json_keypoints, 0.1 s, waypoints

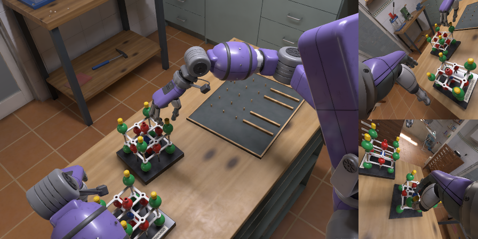R 584 -237 204, 4 0 -100, 79 61 3, 28, tips 15 25 125, 24 68 126, 6 69 125, -10 41 61. L 645 132 277, 0 0 -100, -62 79 0, 96, tips 15 12 123, 21 -106 124, 4 -106 125, -13 -107 122. Base. Camera 246 419 978, 28 -63 -73, -93 -35 -6
{"right": {"points": [579.7, -237.7, 323.9, 565.2, -252.0, 203.3, 603.2, -222.7, 204.8], "thumb": [14.7, 25.5, 124.7], "index": [24.0, 68.1, 125.9], "middle": [6.1, 68.8, 125.5], "ring": [-10.0, 40.7, 60.9]}, "left": {"points": [644.8, 131.5, 396.7, 609.0, 177.3, 276.7, 680.6, 85.9, 276.7], "thumb": [15.1, 12.0, 123.1], "index": [21.1, -105.7, 124.2], "middle": [4.0, -106.2, 125.3], "ring": [-12.5, -106.9, 121.5]}, "base": [0.0, 0.0, 0.000]}

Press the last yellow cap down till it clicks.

{"right": {"points": [579.8, -237.8, 324.0, 564.8, -252.4, 203.3, 603.7, -222.5, 204.9], "thumb": [14.8, 24.6, 124.7], "index": [23.9, 68.9, 125.9], "middle": [6.0, 69.7, 125.5], "ring": [-10.0, 40.1, 64.8]}, "left": {"points": [644.7, 131.8, 396.6, 609.0, 177.5, 276.6, 680.5, 86.2, 276.6]}, "base": [-0.3, 0.2, 0.000]}
